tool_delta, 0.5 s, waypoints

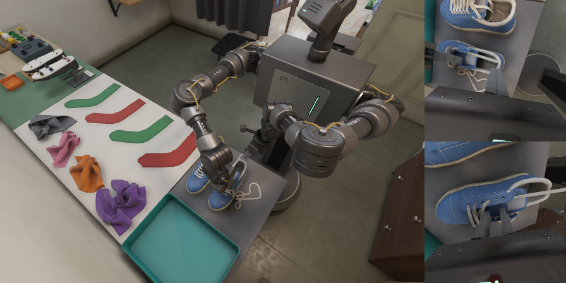R 41 830 337, 28 95 15, 55 -29 78, 21. L 122 780 449, -36 93 -5, 56 26 79, 0. Base. Camera 920, -4 83 56, 100 4 0

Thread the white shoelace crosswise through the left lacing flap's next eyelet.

R500500500500500500479 L500500500500500500501 B500500500
